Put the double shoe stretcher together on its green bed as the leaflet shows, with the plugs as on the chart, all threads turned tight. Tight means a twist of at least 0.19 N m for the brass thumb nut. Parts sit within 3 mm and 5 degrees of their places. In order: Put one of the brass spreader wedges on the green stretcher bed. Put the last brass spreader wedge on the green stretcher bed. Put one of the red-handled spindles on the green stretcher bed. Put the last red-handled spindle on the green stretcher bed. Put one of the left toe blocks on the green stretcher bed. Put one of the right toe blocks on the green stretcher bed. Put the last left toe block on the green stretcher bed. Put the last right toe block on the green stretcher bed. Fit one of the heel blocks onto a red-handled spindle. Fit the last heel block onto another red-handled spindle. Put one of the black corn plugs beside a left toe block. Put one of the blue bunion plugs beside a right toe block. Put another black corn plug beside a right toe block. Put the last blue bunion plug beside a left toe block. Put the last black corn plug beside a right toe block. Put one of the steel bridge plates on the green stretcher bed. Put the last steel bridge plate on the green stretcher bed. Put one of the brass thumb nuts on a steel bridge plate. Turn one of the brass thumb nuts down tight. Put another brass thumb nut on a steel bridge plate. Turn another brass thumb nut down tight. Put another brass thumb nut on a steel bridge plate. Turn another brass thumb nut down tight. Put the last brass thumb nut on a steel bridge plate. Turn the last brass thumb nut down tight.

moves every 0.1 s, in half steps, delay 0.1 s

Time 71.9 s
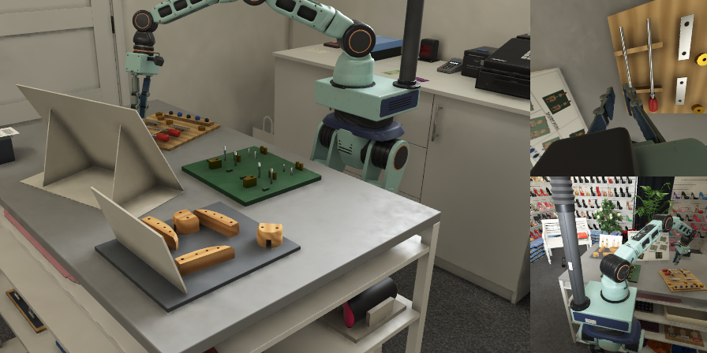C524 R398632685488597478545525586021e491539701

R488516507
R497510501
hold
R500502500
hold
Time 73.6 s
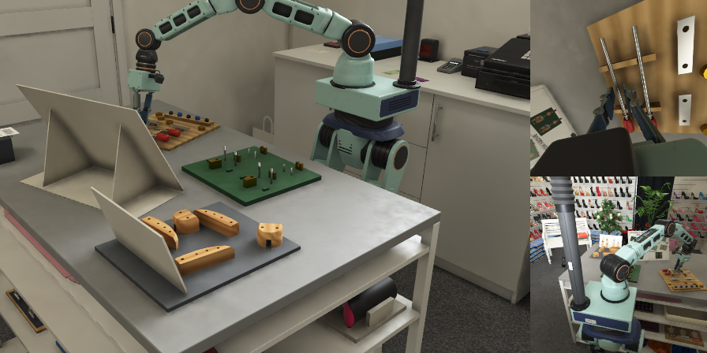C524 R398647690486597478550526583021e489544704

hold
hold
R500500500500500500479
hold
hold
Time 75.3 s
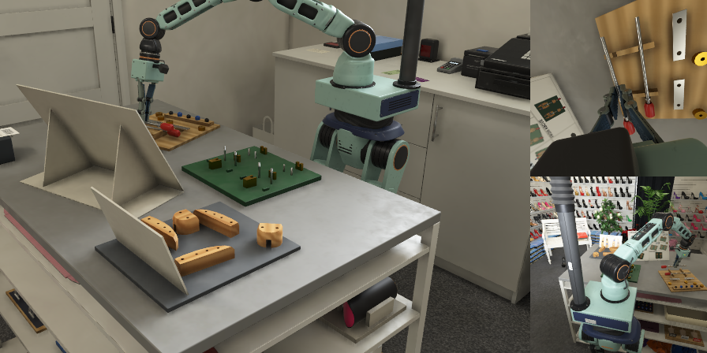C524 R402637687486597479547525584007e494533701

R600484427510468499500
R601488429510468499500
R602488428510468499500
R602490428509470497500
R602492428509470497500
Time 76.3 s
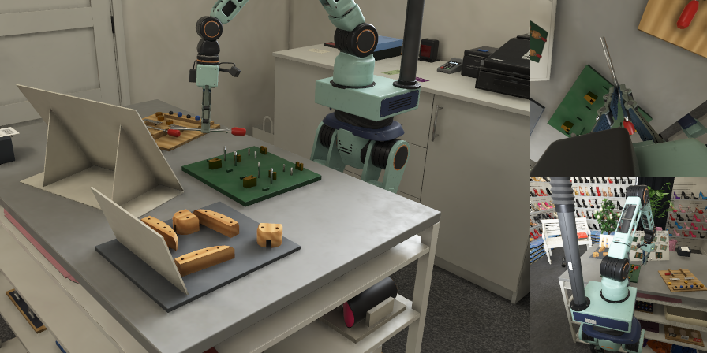C524 R458631647494599490489509599007e524505682

R601506429507468497500
R601506429508470495500
R599508428508470495500
R598510430507470497500
R593510434505470496500
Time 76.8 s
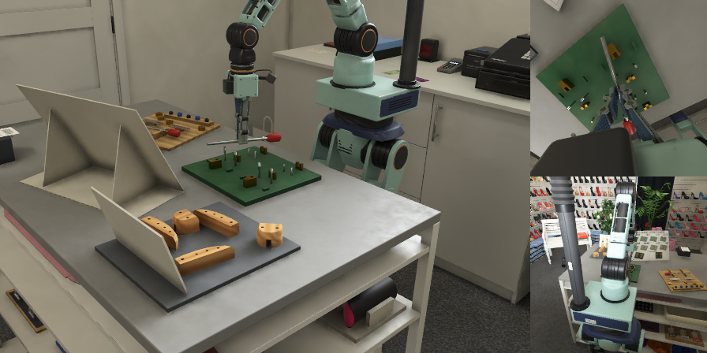C524 R486632627498600496460503592007e535502673

R584510440504470493500
R575514446504474493500
R554518461502482497500
R539522473501490498500
R521520485
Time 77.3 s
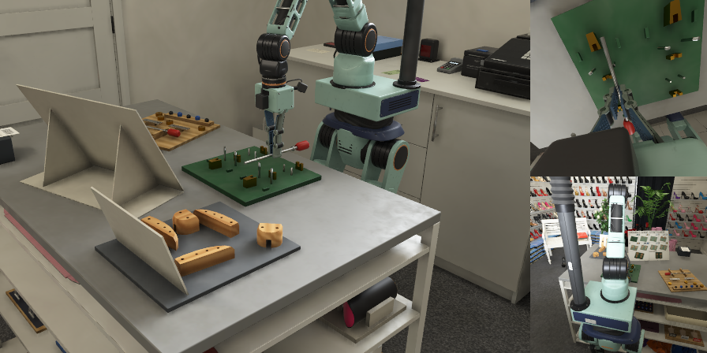C524 R508636612502600501439500579007e540505664

R509516494
R500508500
R498502499
hold
hold
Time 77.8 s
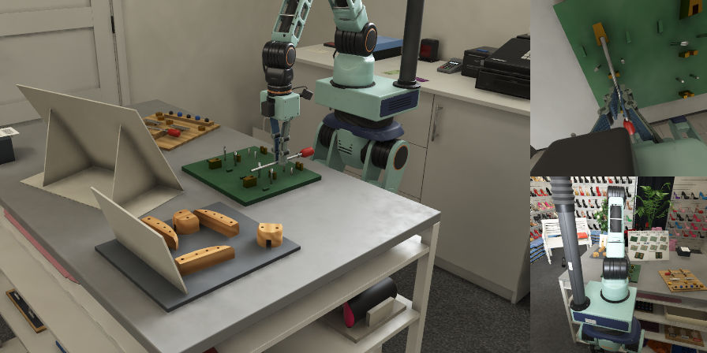C524 R510640609503600501438501578007e540507661

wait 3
R500502500
R500506500
R502510501500498500500
R503510499
R503510499
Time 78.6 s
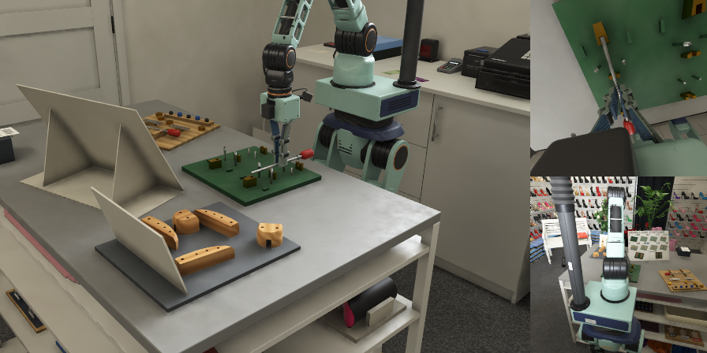C524 R511642609502600501437501578007e540507661

R500510500
R500508500
R500508500
R500508500
R500508500
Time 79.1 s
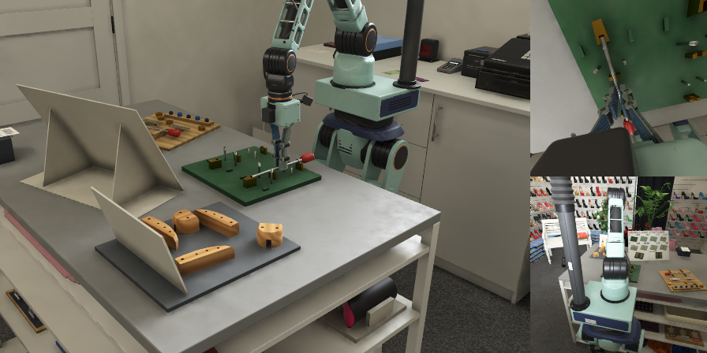C524 R511644609502600501437501578007e539508659

R500508500
R500508500
R500508500
R500508500
R500506500
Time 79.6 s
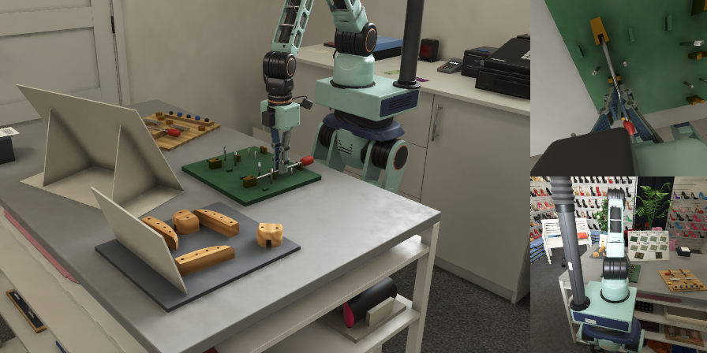C524 R511647609502600501437501578007e538510658

hold
hold
hold
R500502500501500498510
hold
hold
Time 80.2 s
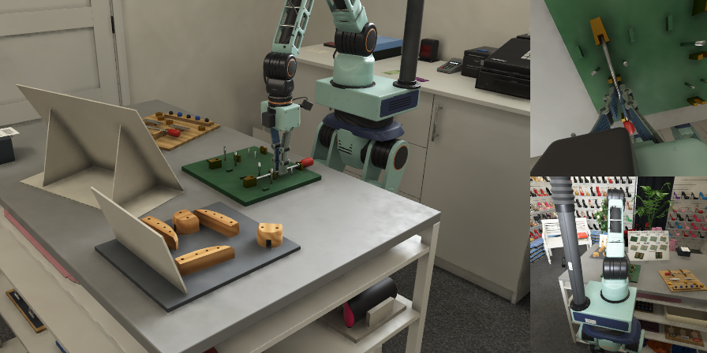C524 R511647609502600501437501577008e538510658

hold
R500494500
R500486500
R498472503
R493454507
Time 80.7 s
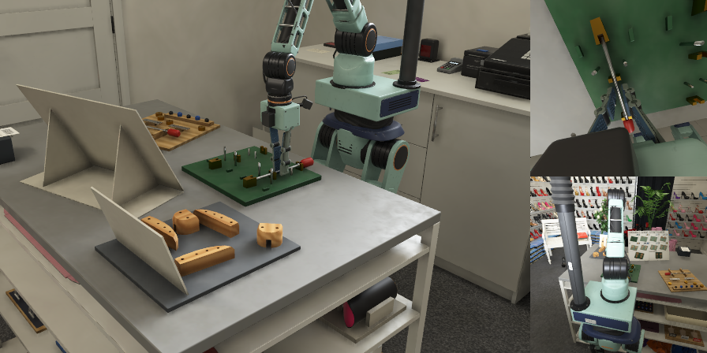C524 R511646609502600501437501578017e538509658

R479448517500504500500
R457456537502514501500
R436470554502524501504
R422486569500528500500
R414496573500530500500
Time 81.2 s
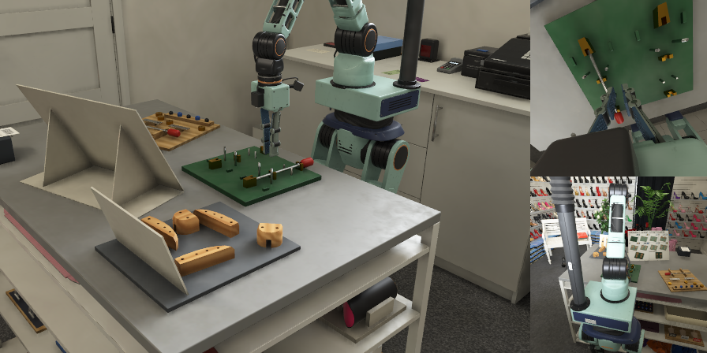C524 R502635617502600501445500583019e539504667

R410498575502530501500
R413496575502528501500
R412496576502528501500
R410498575499530502500
R410498575499530502500
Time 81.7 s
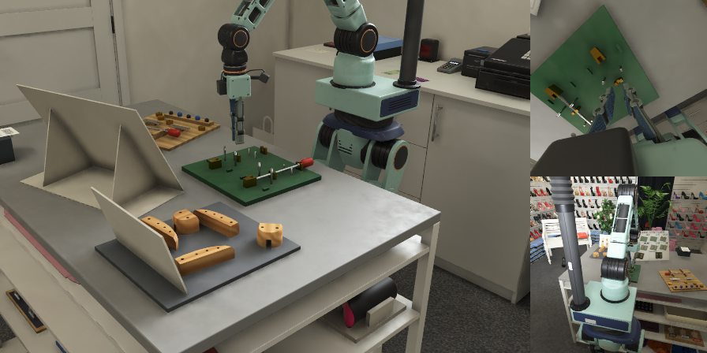C524 R477633638502600501470500595021e530504674

R412496576502530501500
R412496576502528501500
R410498575501528503500
R410498575501530503500
R412496576501530503500
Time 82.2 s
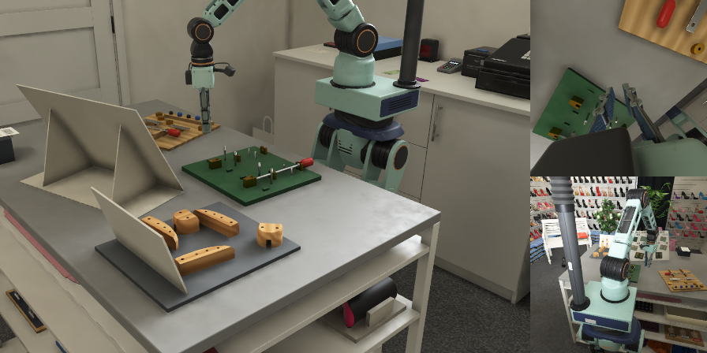C524 R453633659501600500498500600021e519509681

R410496575499528502500
R410496575499528502500
R409498577501530503500
R410498575501530503500
R414498573499528502500
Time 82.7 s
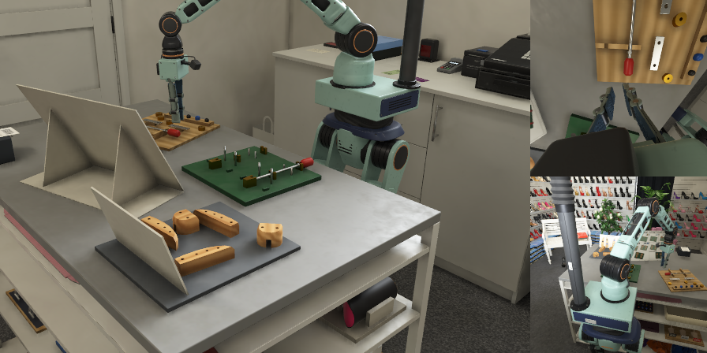C524 R431631678501600500523500597021e505520687

R419498569499528502500
R429502561501528503500
R442506548501522503500
R456514538501514503500
R470518528
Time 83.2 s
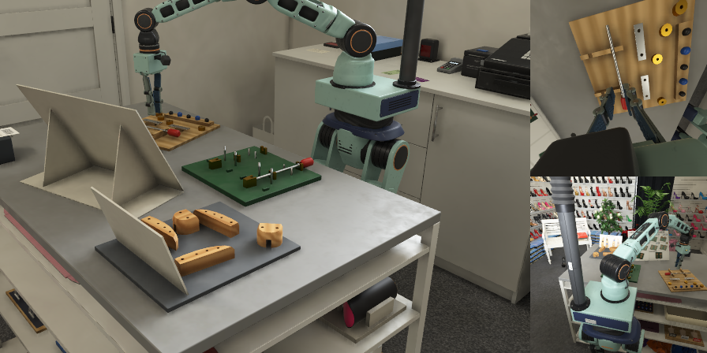C524 R408632697500600500549500587021e493537696

R485518512
R494512501
R498506499
R500502500500500500500
hold
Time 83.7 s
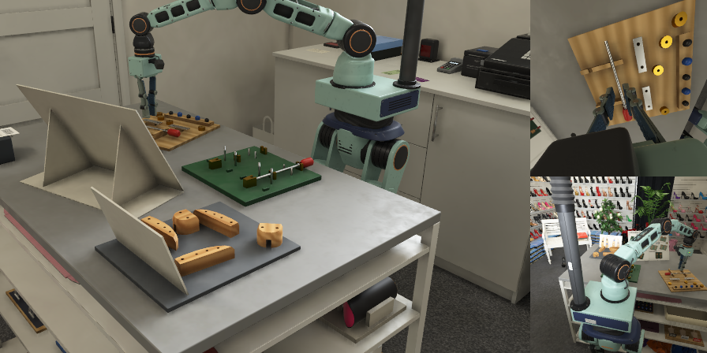C524 R404635701500600500551500586021e490543698

hold
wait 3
R500510500
R501520498502500501500
R501530498
R500532500
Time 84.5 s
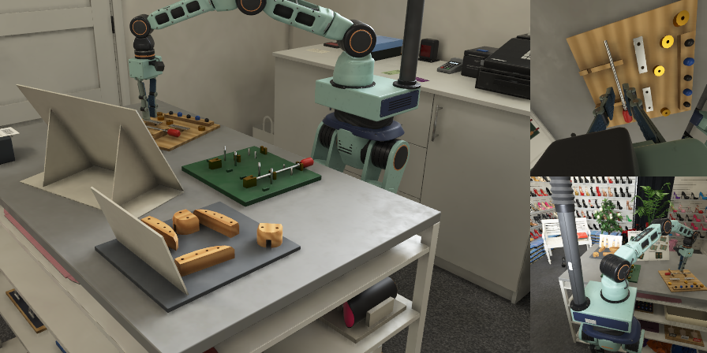C524 R404638701500600500551500586021e489544698

R500534500
R500530500499500502500
R500524500
R500516500
hold
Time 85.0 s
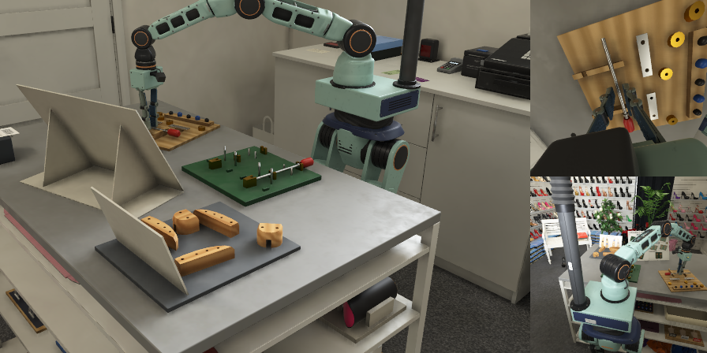C524 R404646701499600500551500586021e488547698

hold
R500500500500500500479
hold
hold
hold
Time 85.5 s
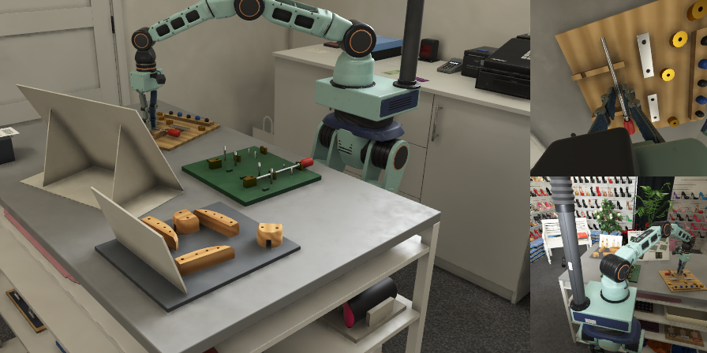C524 R404647701499600500551500586011e488547698

hold
hold
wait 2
R500488500
R501476498
R509456494
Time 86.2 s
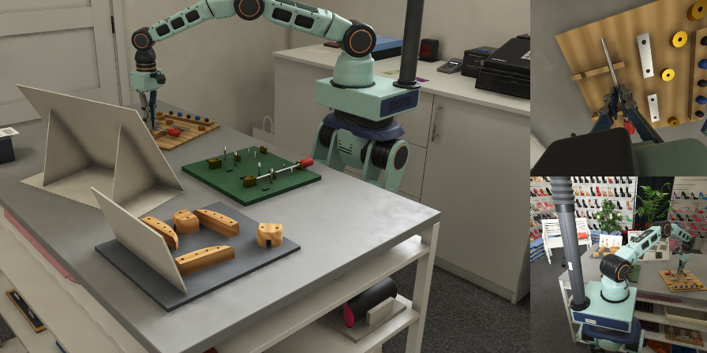C524 R404646701499600500551500586007e488547698

R520446484500496500500
R543448466501482498500
R567460448501468498500
R585472436501460498500
R591480433502460497500
